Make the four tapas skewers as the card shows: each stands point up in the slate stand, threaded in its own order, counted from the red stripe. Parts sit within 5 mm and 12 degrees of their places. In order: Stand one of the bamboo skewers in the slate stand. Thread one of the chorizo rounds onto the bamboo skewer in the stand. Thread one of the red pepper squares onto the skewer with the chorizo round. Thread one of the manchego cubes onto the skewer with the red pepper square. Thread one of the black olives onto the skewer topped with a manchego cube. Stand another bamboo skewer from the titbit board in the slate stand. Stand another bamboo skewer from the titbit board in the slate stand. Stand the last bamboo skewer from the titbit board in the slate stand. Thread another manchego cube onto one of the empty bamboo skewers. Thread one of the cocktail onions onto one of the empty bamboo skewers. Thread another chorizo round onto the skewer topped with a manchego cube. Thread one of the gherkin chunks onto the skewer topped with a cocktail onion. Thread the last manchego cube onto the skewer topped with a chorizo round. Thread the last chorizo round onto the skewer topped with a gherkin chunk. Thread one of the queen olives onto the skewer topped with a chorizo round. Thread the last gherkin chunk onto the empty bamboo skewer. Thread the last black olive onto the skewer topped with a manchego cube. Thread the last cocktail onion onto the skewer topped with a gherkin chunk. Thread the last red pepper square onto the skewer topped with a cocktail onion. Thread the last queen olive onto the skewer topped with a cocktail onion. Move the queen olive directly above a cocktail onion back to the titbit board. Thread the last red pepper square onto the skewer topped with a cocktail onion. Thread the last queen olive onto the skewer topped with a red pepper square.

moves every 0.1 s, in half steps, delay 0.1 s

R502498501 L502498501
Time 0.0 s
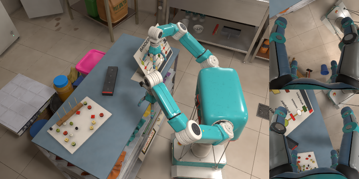C551 R526752521501600500492500400126t500427623i572500623m500572623r428500623e569731569 L519743422500600499508501600126t500573623i573500623m500427623r427500623e557723371

R502492501 L502492499
R504478499e501486498 L504478499e504482501
R504462499e502468499 L504462499e506464500
R504450499e505456497 L506450502e506454502
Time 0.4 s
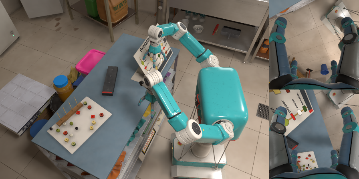C551 R526746521501600500492500400126t500427623i572500623m500572623r428500623e570728568 L519737422500600500508500600126t500573623i573500623m500427623r427500623e558719372

R502446499e505452495 L504446501e505454505
R500446500e504452493 L500444500e504454507
R502448501e505454495 L500448500e505454505
R504454501e502458499 L502454501e504458501
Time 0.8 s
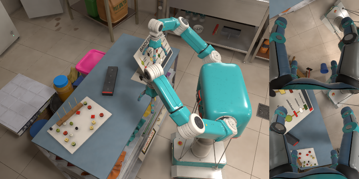C551 R526737521501600500492500400126t500427623i572500623m500572623r428500623e571717567 L519727422500600499507501600126t500573623i573500623m500427623r427500623e559709373

R502454501e502458499 L502456501e502458501
R501454498e502458499 L502454501e502458501
R501454498e502458499 L501454498e504458501
R502458501e502460499 L501456498e502458501
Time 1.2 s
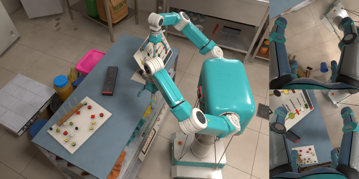C551 R526727521501600500492500400126t500427623i572500623m500572623r428500623e571708566 L519718422500600499508501600126t500573623i573500623m500427623r427500623e559699373

R502466501e501464504 L502466501e501462496
R502480501e501476504 L501482502e500476494
R500492500
hold
